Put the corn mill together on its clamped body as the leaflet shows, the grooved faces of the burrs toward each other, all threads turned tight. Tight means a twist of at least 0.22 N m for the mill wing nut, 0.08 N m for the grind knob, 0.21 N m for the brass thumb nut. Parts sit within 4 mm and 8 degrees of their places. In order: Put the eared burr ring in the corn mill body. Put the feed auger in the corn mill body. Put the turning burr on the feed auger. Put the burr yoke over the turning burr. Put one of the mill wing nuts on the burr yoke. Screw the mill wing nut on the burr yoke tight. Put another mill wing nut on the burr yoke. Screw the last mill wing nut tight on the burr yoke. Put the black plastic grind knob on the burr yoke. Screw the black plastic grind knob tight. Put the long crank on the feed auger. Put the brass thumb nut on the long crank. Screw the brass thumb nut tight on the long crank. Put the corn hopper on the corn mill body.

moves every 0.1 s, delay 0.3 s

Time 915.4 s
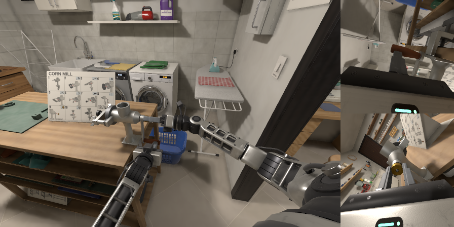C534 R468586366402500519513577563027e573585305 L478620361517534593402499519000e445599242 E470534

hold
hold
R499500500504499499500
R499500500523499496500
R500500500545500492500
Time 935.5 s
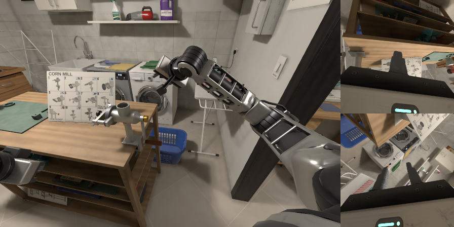C534 R486547380456547576416449483047e570558324 L397589310479579557404472503000e391583219 E470534

hold
hold
hold
Re498506499
Re489519498
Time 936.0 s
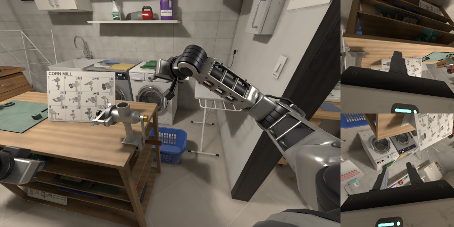C534 R486546380456547576411467469047e571556324 L397589310479579557404472503000e391583220 E470534

Re482528497
Re478530496
Re474529495
Re471528494
Re469527492
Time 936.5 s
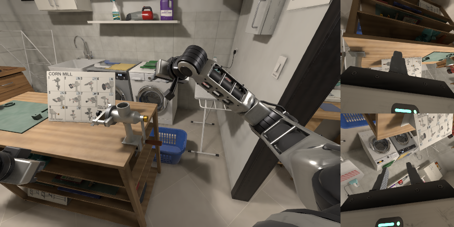C534 R486546380456547576411467469047e564565323 L398589310479579557404472503000e391583219 E470534

Re466525491
Re464522490
Re463520489
Re462516487
Re461513486
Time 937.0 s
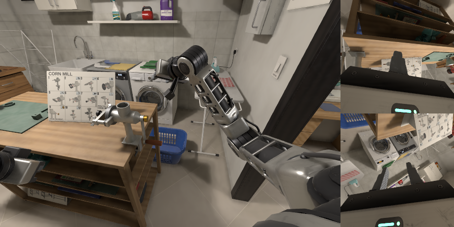C534 R486546380456547576411467469047e547579319 L397589310479579557404472503000e391583220 E470534

Re472508490
hold
hold
hold
hold
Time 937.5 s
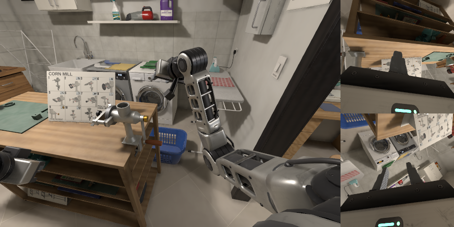C534 R486547380456547576411467469047e532585314 L398589310479579557404472503000e391583220 E470534

B500500502
B500500510
B500500521
B500500534
R498500500 L499500499 B500500545
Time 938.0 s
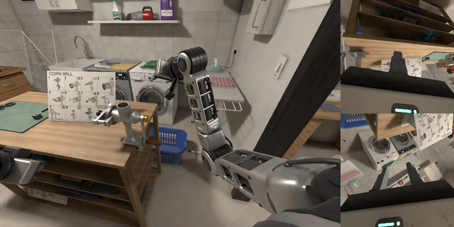C534 R486546380456547576411467469047e532584314 L397589310478579557404472503000e391583219 E470534

B500500555
B500500563
R499500499 L500500499 B500500569
L500500499500499500500 B500500574
B500500578
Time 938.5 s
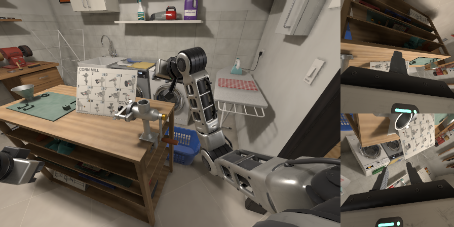C534 R485546380456547576411467469047e532584314 L397589309479579557404472503000e391583219 E470534

L500500500 B500500580
B500500579
B500500576
B500500571
B500500565
